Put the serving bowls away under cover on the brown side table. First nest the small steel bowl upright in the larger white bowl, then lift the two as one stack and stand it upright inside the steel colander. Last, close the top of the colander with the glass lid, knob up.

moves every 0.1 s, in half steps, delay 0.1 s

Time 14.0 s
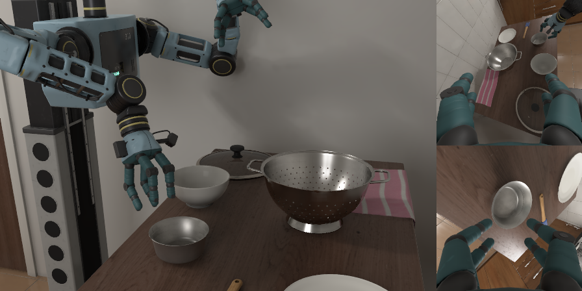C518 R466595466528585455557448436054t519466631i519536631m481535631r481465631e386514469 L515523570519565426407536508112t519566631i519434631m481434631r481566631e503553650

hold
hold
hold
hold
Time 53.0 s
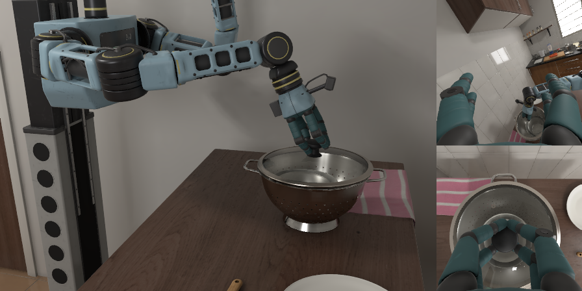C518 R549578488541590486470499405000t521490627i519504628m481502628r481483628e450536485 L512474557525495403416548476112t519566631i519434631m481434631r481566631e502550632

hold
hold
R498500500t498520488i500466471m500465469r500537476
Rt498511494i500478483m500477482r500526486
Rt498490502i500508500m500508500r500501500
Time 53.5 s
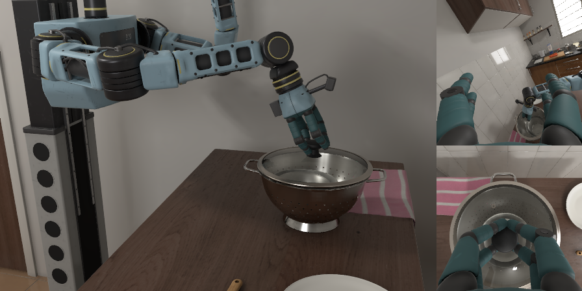C518 R549578488540590485469498405000t521490627i519503628m481502628r481483628e451536486 L512474557525495403416548476112t519566631i519434631m481434631r481566631e502550632

Rt498474504i500531503m500533503r500481503
Rt498471504i500536503m500537503r500477503
R496498502t499472502i500535502m500536501r500476502
Rt500490500i500516500m500519499r500483500
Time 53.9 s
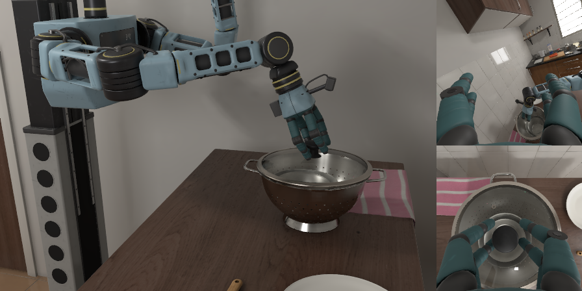C518 R549578488540590486469499405048t519465631i519530631m481530631r481468631e451536486 L512474557525495403416548476112t519566631i519434631m481434631r481566631e502550632

Rt500499500i500504500m500505500r500495500
R498496502t500504500m500498500r500502500
R494482503t500503500
R490466503
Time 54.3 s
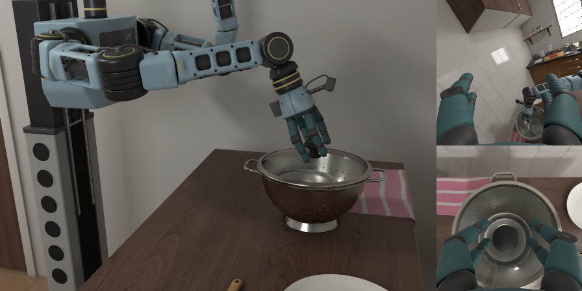C518 R549578488540591486469499405062t519461631i519539631m481540631r481460631e451536486 L512474557525495403416548476112t519566631i519434631m481434631r481566631e502550632

R482442506i500499500
R473426508
R459412514
R449406515
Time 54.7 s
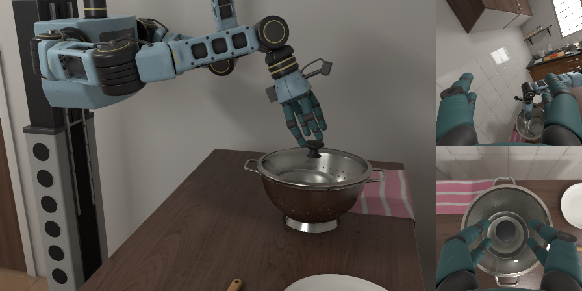C518 R546568489540590486469499405060t519462631i519538631m481539631r481461631e449533484 L512474557525495403416548476112t519566631i519434631m481434631r481566631e502550632

R443410517
R441420517
R445432517
R451444514
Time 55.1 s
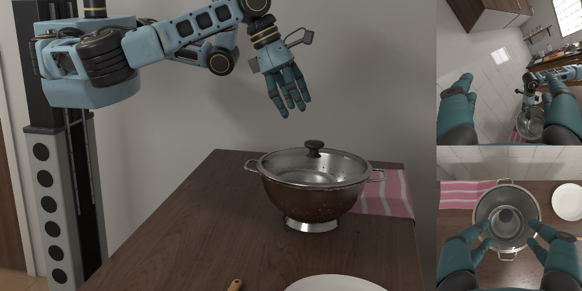C518 R537554491541590486469499405060t519462631i519538631m481539631r481461631e444528480 L512474557525495403416548476112t519566631i519434631m481434631r481566631e502550632

R459456514
R467466511
R479478508
R488490503500500500500
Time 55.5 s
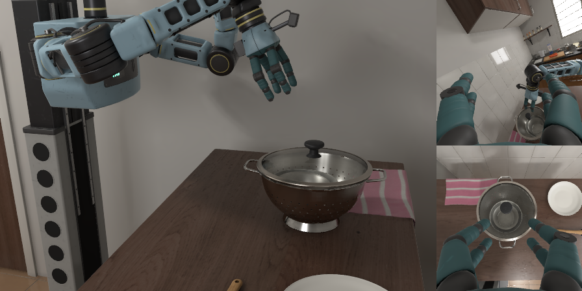C518 R530546493541590486469499405060t519462631i519538631m481539631r481461631e441525478 L512474557525495403416548476112t519566631i519434631m481434631r481566631e502550632

R496496502
hold
hold
hold
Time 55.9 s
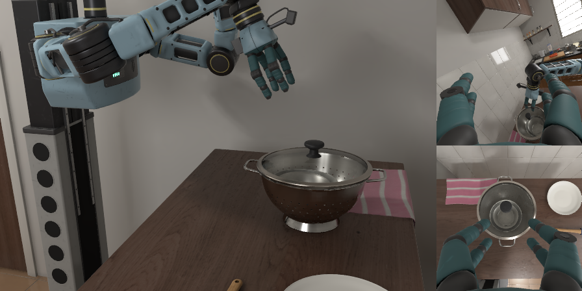C518 R529546493541590486469499405060t519462631i519538631m481539631r481461631e440525477 L512474557525495403416548476112t519566631i519434631m481434631r481566631e502550632

hold
hold
hold
hold
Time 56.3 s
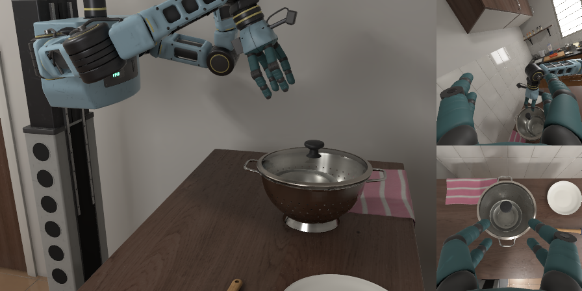C518 R529546493541590486469499405060t519462631i519538631m481539631r481461631e440525477 L512474557525495403416548476112t519566631i519434631m481434631r481566631e502550632

hold
hold
hold
hold
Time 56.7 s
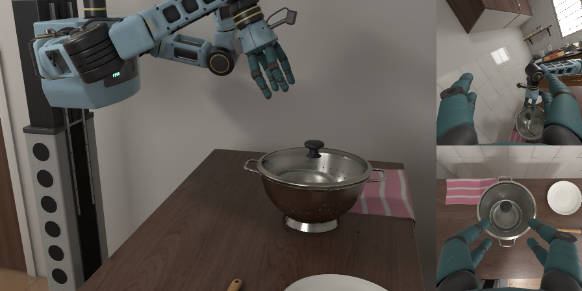C518 R529546493541590486469499405060t519462631i519538631m481539631r481461631e440525477 L512474557525495403416548476112t519566631i519434631m481434631r481566631e502550632

done
